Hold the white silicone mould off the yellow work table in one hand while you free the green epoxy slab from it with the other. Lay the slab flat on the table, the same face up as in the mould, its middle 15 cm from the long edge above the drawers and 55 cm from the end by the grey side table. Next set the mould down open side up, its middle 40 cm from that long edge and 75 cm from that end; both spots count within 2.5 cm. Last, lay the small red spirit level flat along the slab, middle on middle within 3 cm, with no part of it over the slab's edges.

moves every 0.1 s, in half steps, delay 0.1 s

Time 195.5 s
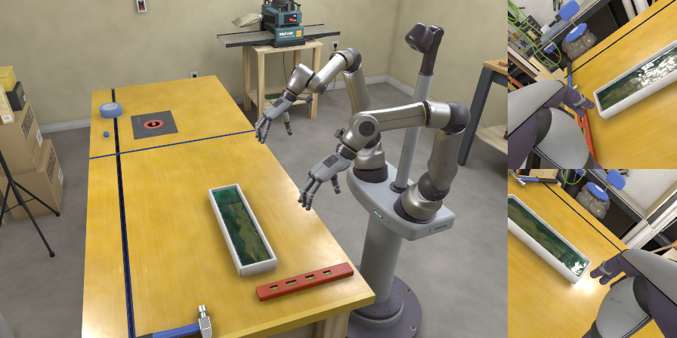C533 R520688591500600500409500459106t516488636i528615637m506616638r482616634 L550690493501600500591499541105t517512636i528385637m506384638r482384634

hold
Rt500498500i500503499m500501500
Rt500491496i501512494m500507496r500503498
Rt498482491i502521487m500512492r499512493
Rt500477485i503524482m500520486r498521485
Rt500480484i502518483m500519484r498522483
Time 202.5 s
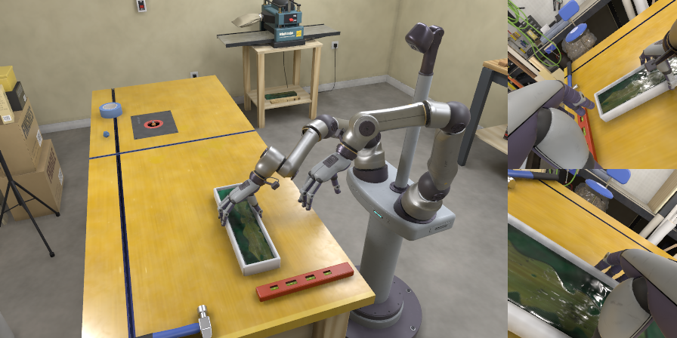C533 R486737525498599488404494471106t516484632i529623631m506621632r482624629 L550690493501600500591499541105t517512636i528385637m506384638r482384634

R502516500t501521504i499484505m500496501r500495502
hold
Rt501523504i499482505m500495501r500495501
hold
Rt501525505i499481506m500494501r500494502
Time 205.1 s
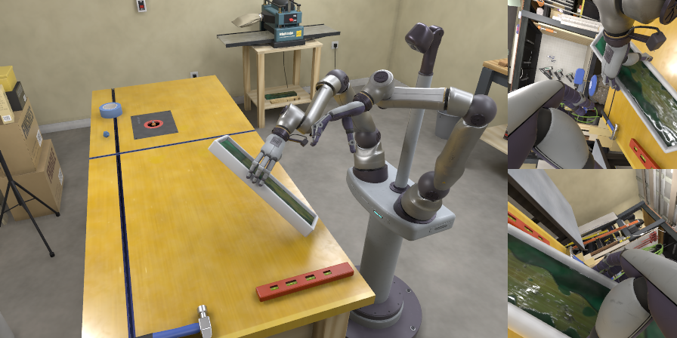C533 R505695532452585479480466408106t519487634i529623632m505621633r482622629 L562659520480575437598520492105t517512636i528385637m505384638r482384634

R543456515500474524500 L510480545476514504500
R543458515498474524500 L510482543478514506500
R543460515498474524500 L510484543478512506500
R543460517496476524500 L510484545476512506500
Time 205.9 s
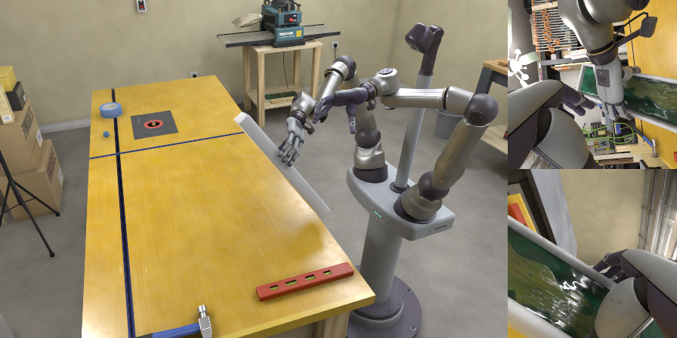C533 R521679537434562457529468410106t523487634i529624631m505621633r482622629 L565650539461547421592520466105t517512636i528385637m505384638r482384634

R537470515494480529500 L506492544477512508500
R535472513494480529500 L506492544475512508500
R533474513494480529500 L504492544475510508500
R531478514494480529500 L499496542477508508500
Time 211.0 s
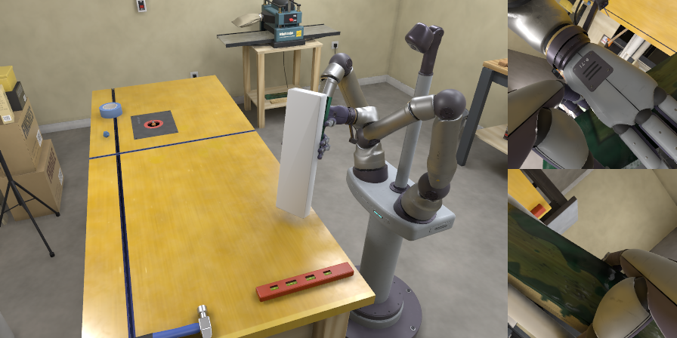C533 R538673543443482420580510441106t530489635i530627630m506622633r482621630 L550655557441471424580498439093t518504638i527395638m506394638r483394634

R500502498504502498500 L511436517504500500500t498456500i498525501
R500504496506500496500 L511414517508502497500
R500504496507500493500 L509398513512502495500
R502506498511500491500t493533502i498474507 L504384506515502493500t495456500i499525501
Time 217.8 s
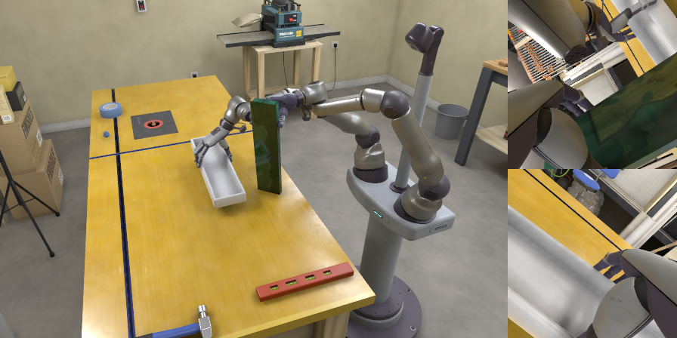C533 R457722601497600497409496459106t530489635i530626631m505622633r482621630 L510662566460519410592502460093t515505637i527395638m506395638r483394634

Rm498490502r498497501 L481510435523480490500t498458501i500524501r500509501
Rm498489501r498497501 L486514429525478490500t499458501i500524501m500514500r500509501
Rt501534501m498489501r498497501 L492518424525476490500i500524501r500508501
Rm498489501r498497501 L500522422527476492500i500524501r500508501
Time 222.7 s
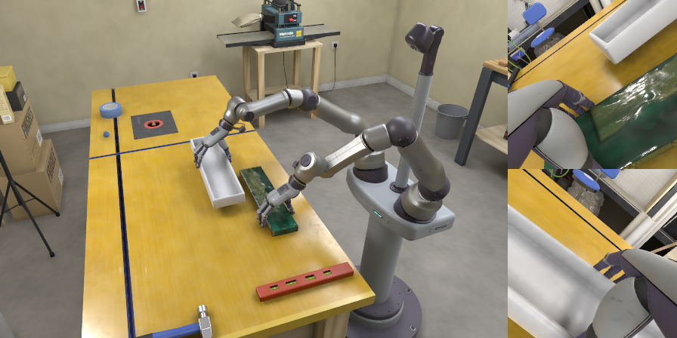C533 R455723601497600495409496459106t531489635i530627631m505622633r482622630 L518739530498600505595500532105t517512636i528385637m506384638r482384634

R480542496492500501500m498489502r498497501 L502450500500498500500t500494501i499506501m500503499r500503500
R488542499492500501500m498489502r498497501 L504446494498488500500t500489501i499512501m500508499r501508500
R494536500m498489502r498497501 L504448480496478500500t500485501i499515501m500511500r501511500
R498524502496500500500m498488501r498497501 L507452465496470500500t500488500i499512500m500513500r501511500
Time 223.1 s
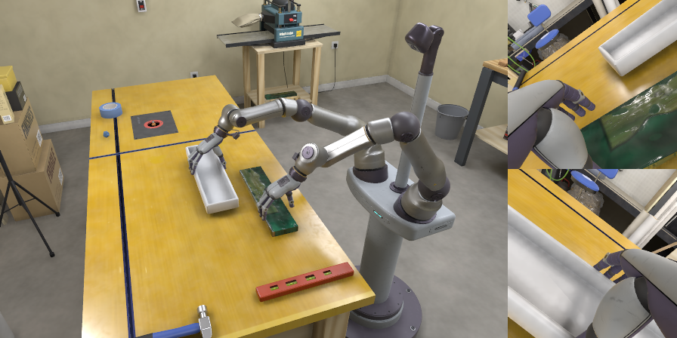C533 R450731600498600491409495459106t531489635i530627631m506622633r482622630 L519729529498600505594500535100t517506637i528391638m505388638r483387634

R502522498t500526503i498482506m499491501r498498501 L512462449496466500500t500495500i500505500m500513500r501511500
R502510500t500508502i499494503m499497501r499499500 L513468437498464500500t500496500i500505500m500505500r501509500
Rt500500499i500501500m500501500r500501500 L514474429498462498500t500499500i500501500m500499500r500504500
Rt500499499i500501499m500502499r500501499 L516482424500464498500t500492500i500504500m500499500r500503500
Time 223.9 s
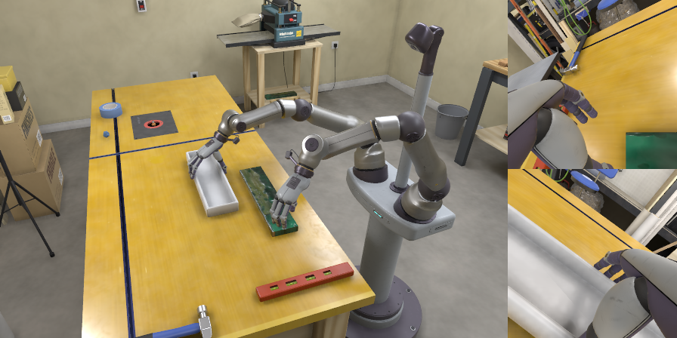C533 R450736600498599489409493459106t531486633i530630629m505625631r482624628 L524717502498600502563500578070t517491637i526405638m506403638r484404634

R509498433489490517500t495493497i500499500m500501500r500501500 L516500420500464498500
R497494442490492521500t494493497i500497502 L515504418500462498500
R478490476490500521500t494495498i500496503 L516506422500462498500
R461490489491504517500t494499500 L514508425498464500500
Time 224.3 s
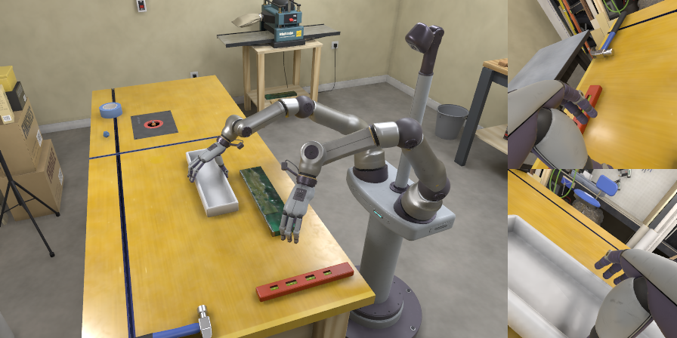C533 R450735590488598483413481455106t527477629i530630628m505627631r481626627 L528717484499600501539499592071t516492637i527404638m505404638r484404634

R451492490493504515500t493500500 L514512427498464498500
R449490490493506515500t492501500 L514514429500462498500
R451490492491506517500t493503501 L513516435500462500500
R459490493491504519500 L511522439498464500500
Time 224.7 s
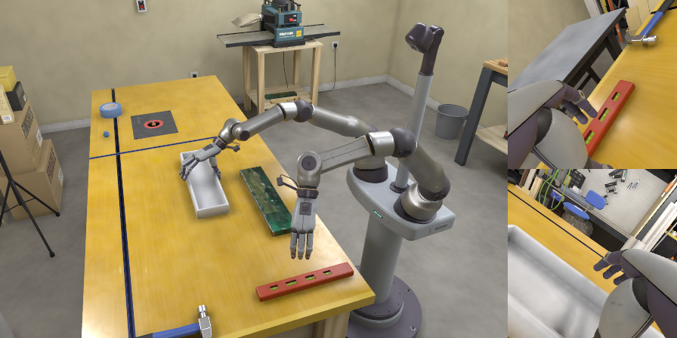C533 R441733587477595478414469459106t523475628i530628630m506627631r481626627 L532719468499600501512499599071t516492637i527404638m506404638r484404634

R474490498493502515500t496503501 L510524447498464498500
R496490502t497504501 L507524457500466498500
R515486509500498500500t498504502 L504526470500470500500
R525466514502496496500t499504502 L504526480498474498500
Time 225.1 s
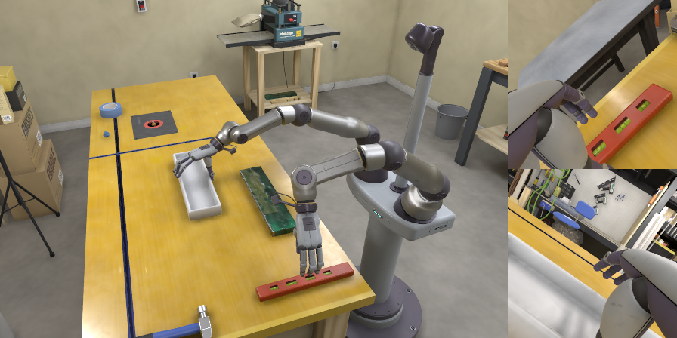C533 R436731586468591474416460463106t520476628i530628630m506627631r481626627 L534724457499600501485499599071t516492637i527404638m506404638r484404634

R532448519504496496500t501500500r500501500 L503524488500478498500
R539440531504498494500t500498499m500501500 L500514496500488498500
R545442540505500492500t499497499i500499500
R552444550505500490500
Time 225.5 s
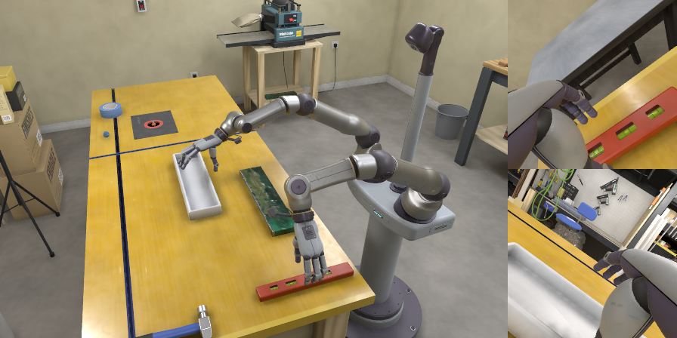C533 R443721590471593476416463460106t519478629i530628630m505627631r481627627 L535728454500600500469500595071t516492637i527404638m505404638r484404634

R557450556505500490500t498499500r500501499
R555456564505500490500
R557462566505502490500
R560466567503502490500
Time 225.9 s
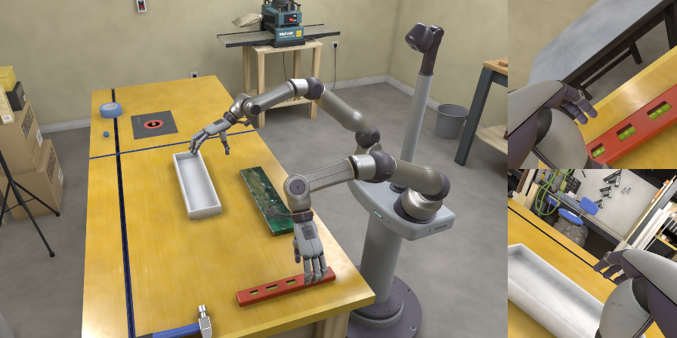C533 R455710602477595479414471459106t517476629i530626630m506628631r481628626 L535728454500600500470500595071t516492637i527404638m506404638r484404634

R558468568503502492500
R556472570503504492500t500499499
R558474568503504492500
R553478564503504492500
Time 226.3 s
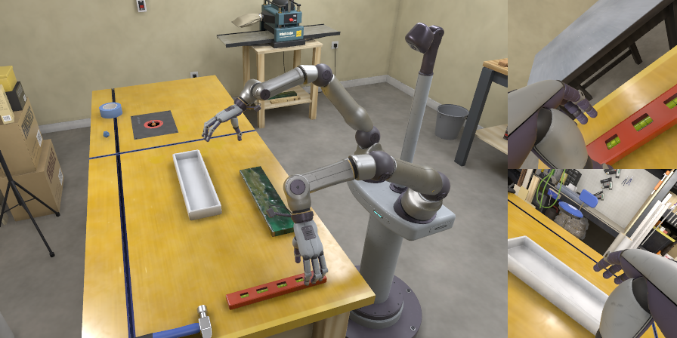C533 R468703617483597482411477461106t517476629i530626630m505628631r481628626 L535728454500600500470500595071t516492637i527404638m505404638r484404634

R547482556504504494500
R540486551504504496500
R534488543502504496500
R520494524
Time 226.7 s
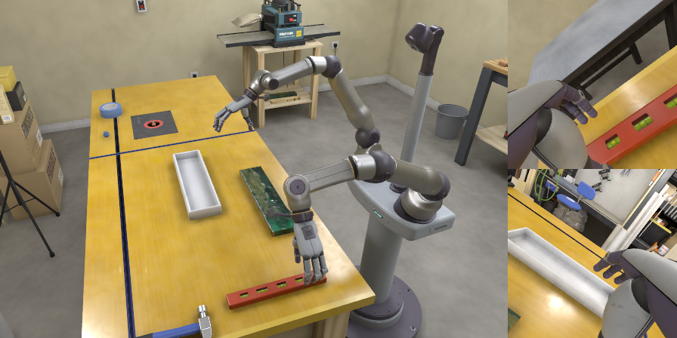C533 R478699630486598484409481463106t517476628i530626630m506628631r481628626 L535728454500600500470500595071t516492637i527404638m506404638r484404634

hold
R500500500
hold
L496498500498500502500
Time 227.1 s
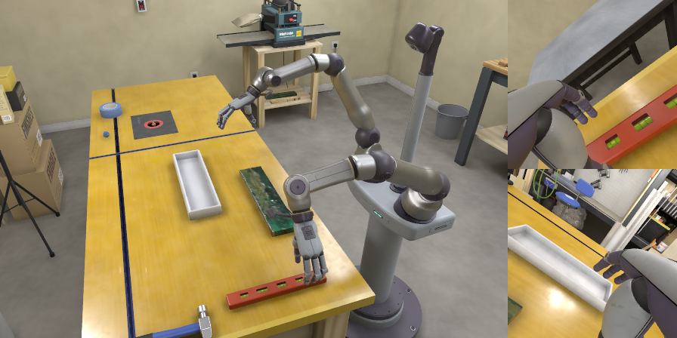C533 R481699633487598485408483464106t517475628i530626630m506628631r481628626 L535728454500600500470500595071t516492637i527404638m505404638r484404634

L479492494495500510500
L461486487490500521500
L457492485488500523500
L457498487488500521500
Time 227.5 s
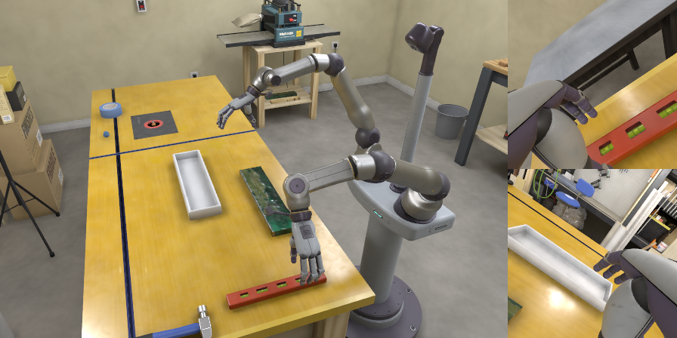C533 R481698633487598485408483464106t517475628i530626630m506628631r481628626 L530727452493600496470502595071t516492637i527404638m505404638r484404634

L461506487489500519500
L467514489491500517500
L479532492495500510500
L494546496t500499500i500502500m500502500r500502500
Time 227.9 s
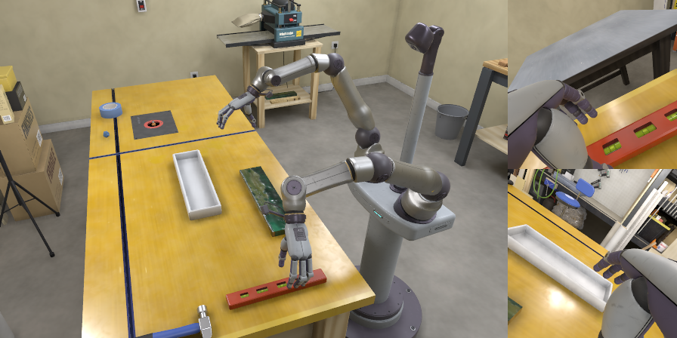C533 R481698633487598485408483464106t517475628i530626630m505628631r481628626 L521728449479597488469505595071t516492637i527404638m505404638r484404634

L500548498t500495500i500503500
L500538500t500499500i500502500m500502500
L500526500t500497500i500503500m500502500r500503500
L500514500t501485499i499509500m500506500
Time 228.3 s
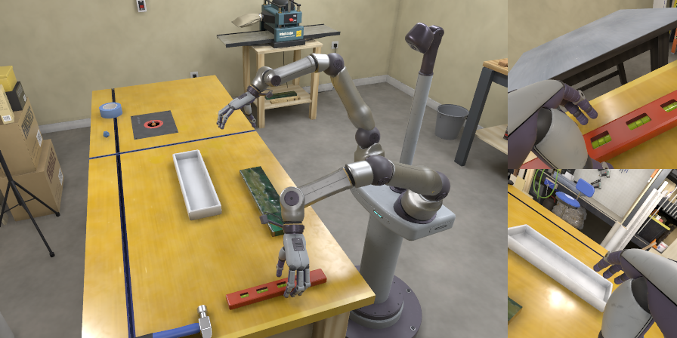C533 R481698633487598485408483464106t517475628i530626630m505628631r481628626 L520737449477597487469505595067t516490637i526407638m506406638r484406634

L500506500t500498500i500502500m500501500
Lt501488499i499507500m500505500
Lt499507500i500496500m500499500
hold
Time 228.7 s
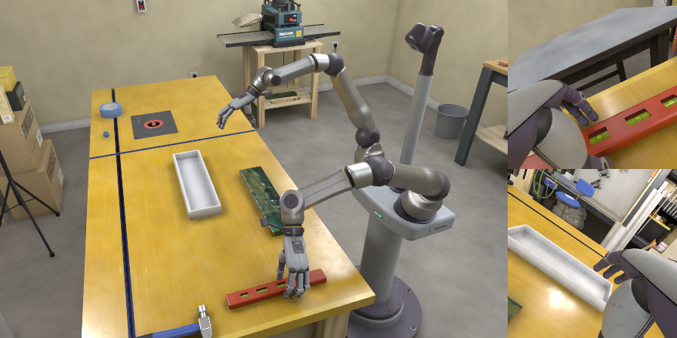C533 R481698633487598485408483464106t517475628i530626630m506628631r481628626 L520739449477597487469505595055t517483637i526412638m506409638r485408634

Lt499509500
Lt500504500
Lt500496500i500503500m500503500r500503500
Lt500494500i500505500m500505500r500505500
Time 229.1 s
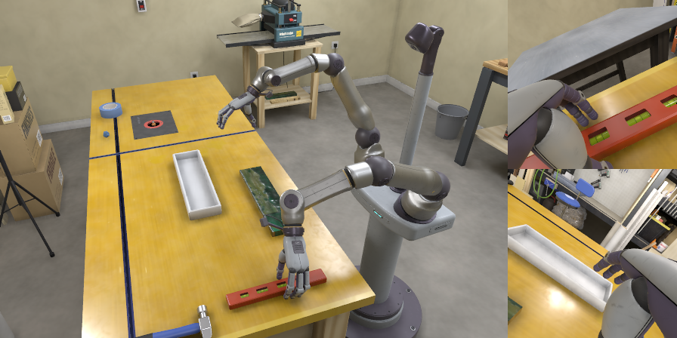C533 R481698633487598485408483464106t517475628i530626630m505628631r481628626 L520739449477597487469505595063t516488637i526409638m506409638r485408634

Lm500505500
Lt500496500i500505500m500505500r500505500
Lt500496500i500505500m500505500r500505500
Li500505500m500505500r500505500
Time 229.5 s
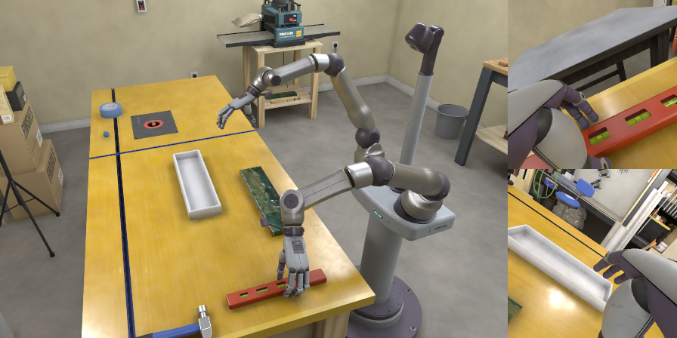C533 R481698633487598485408483464106t517475628i530626630m506628631r481628626 L520739449477597487469505595052t516483637i526414638m506414638r485413634

Lt500496500i499506500m500505500r501506500
Lt500496500i499506500m500505500r501506500
Lt500501500i499506500m500505500r501506500
Li500501500m500502500r501506500
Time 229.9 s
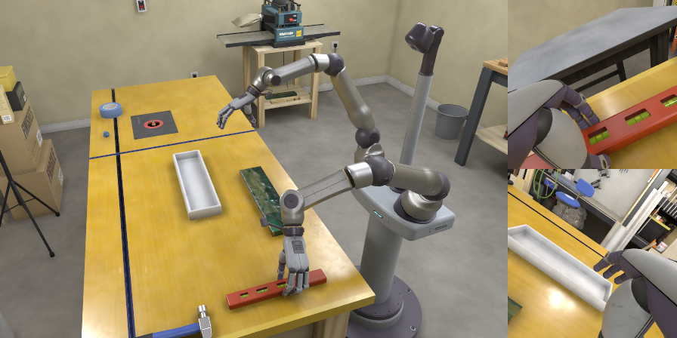C533 R481698633487598485408483464106t517475628i530626630m505628631r481628626 L520739449477597487469505595042t516479637i525420638m506420638r486420634

Lt501484497i499508498m500503499
Lt503466491i499516495m500508497r500504499
Lt504456484i498524492m500512495r501509497
Lt504458485
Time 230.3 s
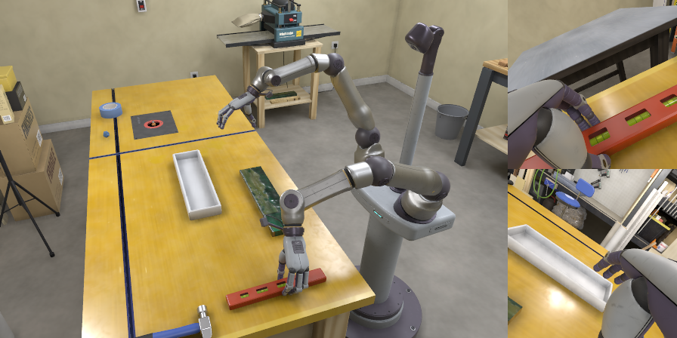C533 R481698633487598485408483464106t517475628i530626630m506628631r481628626 L520739449477597487469505595039t517478637i525423638m506423638r486423635

L500500500t503458485i498526492m500513496
Lr501508498
hold
L500496502
L501478508
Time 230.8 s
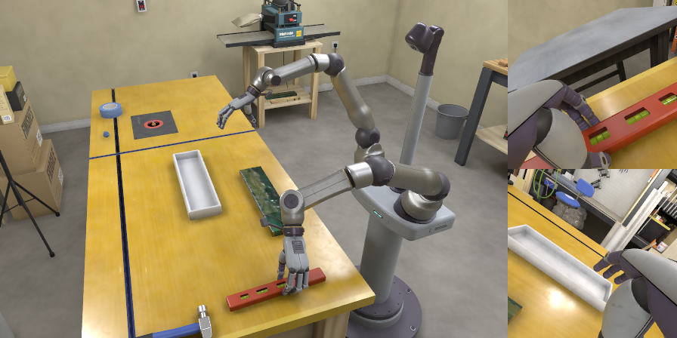C533 R481698633487598485408483464106t517475628i530626630m506628631r481628626 L520739449477597487469505595037t518478637i525423638m505424638r486425634

L499456516500502500500
L496448526500514502500
L497452534500526502500
L498456548500532500500
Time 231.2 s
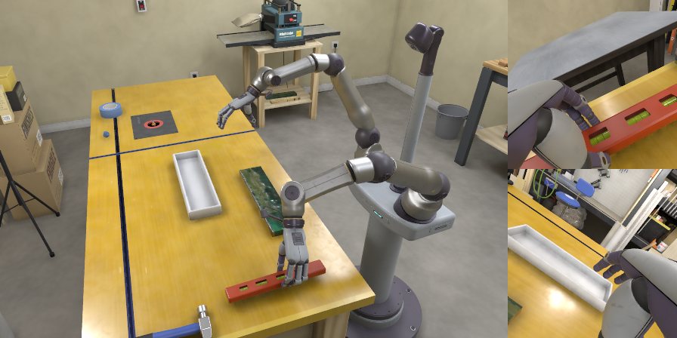C533 R481698633487598485408483464106t517475628i530626630m505628631r481628626 L520732452476597489473505596037t517478637i525424638m506424638r486425634

L495456565500536500500
R500500500 L494462579500538500500
L493466587500538500500
L492470597500540502500
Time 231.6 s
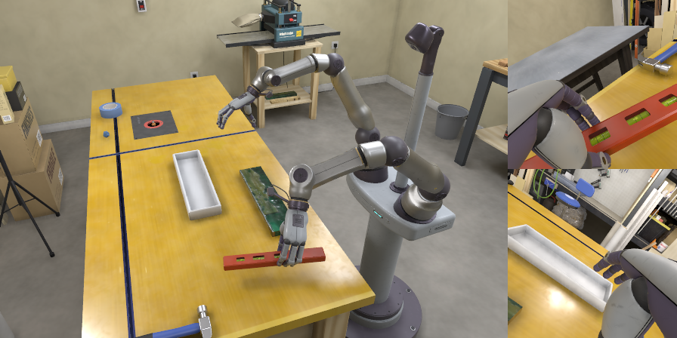C533 R481698633487598485408483464106t517475628i530626630m505628631r481628626 L519723465474596495499505600037t517478637i525424638m505424638r486425634

L492474601502538502500
L492478603502536500500
L490484605502536500500t502457484
L490488605502536500500
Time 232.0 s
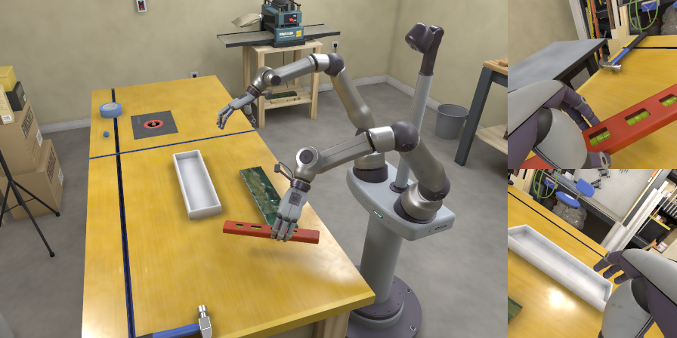C533 R481698633487598485408483464106t517475628i530626630m505628631r481628626 L517718488473596502527505596037t517478637i525424638m505424638r486425634

L491490607500536502500
L491494607500536502500
L491498607502536500500
L488502605502538500500
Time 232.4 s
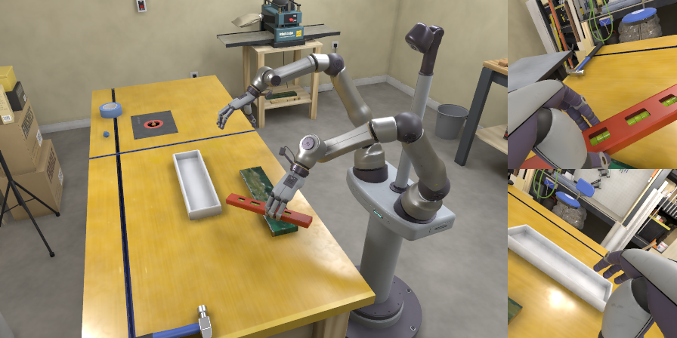C533 R481698633487598485408483464106t517475628i530626630m505628631r481628626 L514716512474596509552506585037t517478637i525424638m505424638r486425634

L490504603502538500500
L492510595502538500500
L491514591502538502500
L490518577502538502500
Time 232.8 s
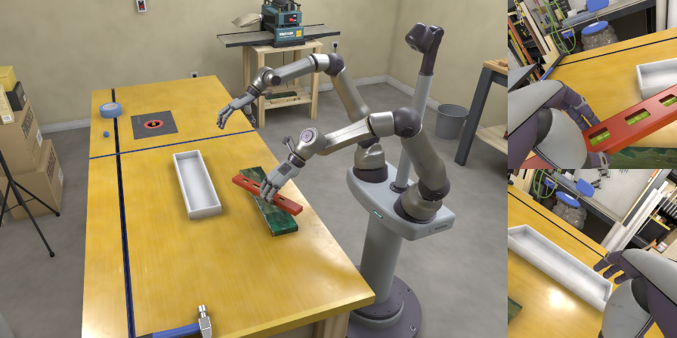C533 R481698633487598485408483464106t517475628i530626630m506628631r481628626 L512717534479596517574505567037t517478637i525424638m506424638r486425634

L493520567500538500500t501457484
L494522553500536500500
L495524539502532502500
L496528524502526502500
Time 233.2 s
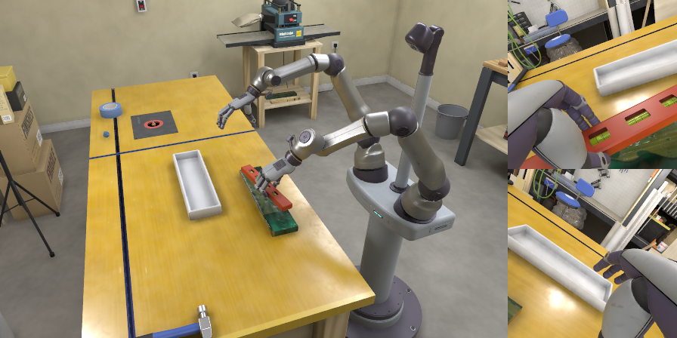C533 R481698633487598485408483464106t517475628i530626630m506628631r481628626 L511721550484596522590505543037t517478637i525424638m506424638r486425634

L497528514502520500500
L498516506
L500504502500504500500
hold
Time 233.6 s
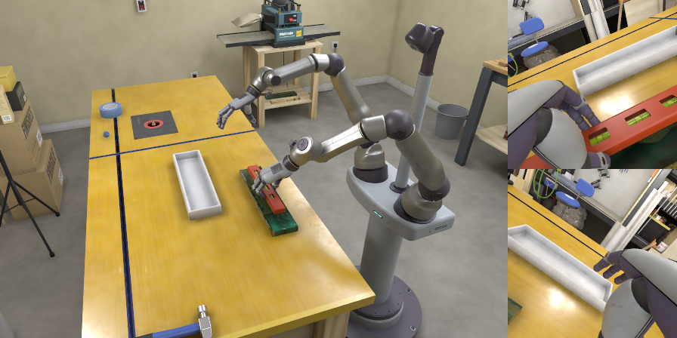C533 R481698633487598485408483464106t517475628i530626630m506628631r481628626 L510726554487596525595505530037t517478637i525424638m506424638r486425634

hold
L500518500502502500500
L502534500502504500500
L502534500
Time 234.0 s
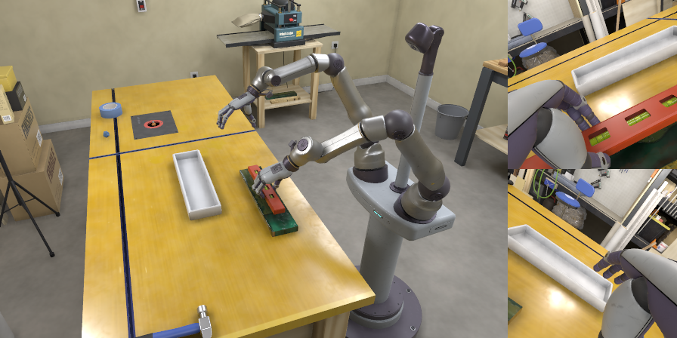C533 R481698633487598485408483464106t517475628i530626630m505628631r481628626 L510728554487596525596505528037t517478637i525424638m505424638r486425634

L502520502
L500512500
L500506500
hold
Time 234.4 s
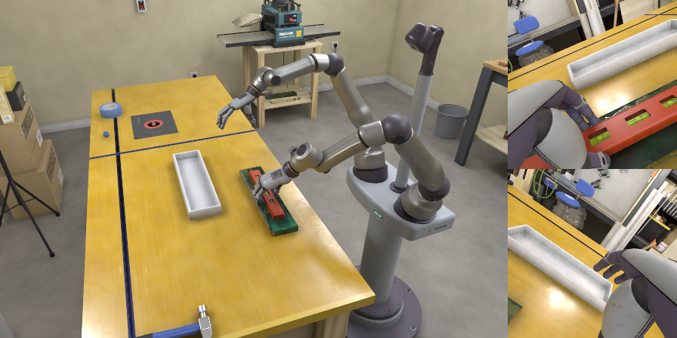C533 R481698633487598485408483464106t517475628i530626630m506628631r481628626 L511733554488596526596505527037t517478637i525424638m505424638r486425634

hold
L500504500t500467490i499519494m500509497r501506498
Lt500488498i500507499m500503499r500502499
Lt500501500i500499500m500499500r500499500
Lt500501500i500499500m500499500r500499500
Lt500502500i500498500m500498500r500498500
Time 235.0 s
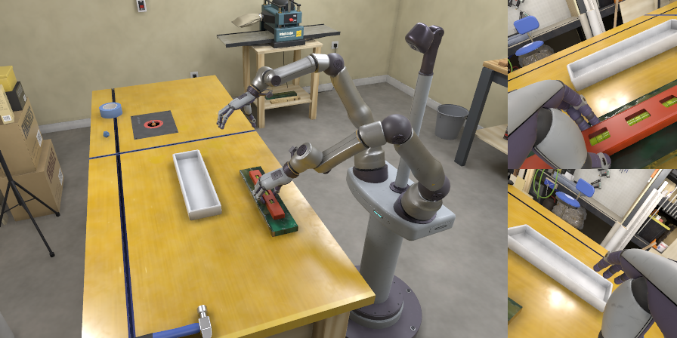C533 R481698633487598485408483464106t517475628i530626630m505628631r481628626 L511733554488596526596505527040t517479637i525423638m505423638r486424634

Lt500502500i500498500m500498500r500497500
Lt500504500i500495500m500494500r499492500
Lt500508500i501490500m500490500r499490500
Li501490500m500490500r499487500
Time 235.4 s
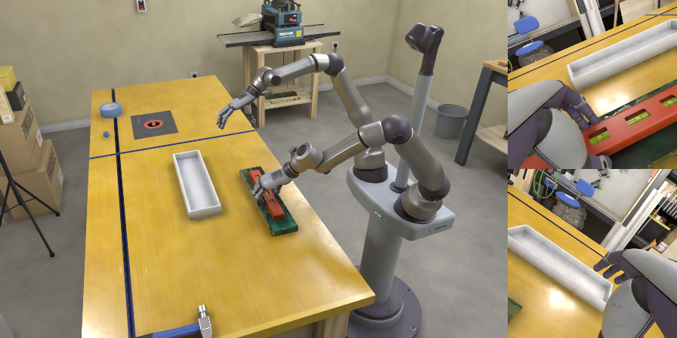C533 R481698633487598485408483464106t517475628i530626630m505628631r481628626 L511733554488596526596505527046t517482637i525419638m506420638r486421634

Lm500493500r499485499
Lt500501500r499487499
Lr499492500
L500498500t499501500i500498500m500498500r500501501
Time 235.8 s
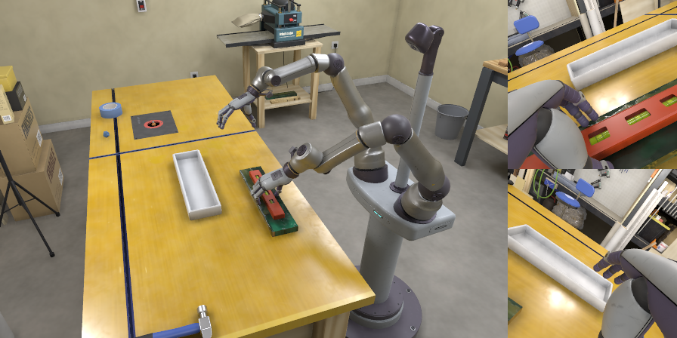C533 R481698633487598485408483464106t517475628i530626630m506628631r481628626 L511734554488596526596505527062t517488637i526410638m506410638r484404633

L500488500t499504500i500496500m500496500r500502501
L502472500t499503500i500498500m500497500r500504500
L512452497496498504500t500507500i501493500m500493500r500497500
L525438492493496507500t500506500m500494500r500496500
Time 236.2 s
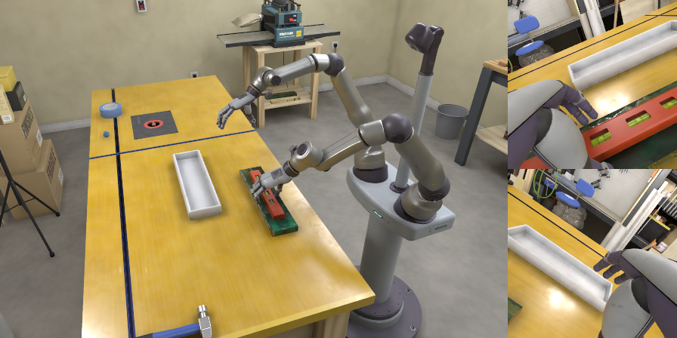C533 R481698633487598485408483464106t517475628i530626630m505628631r481628626 L511731554488596526596505527067t516491637i526407638m506406638r484404634

L537430481491494507500
L544434472489494507500r500498500
L549436460491490507500
L552438452492488505500
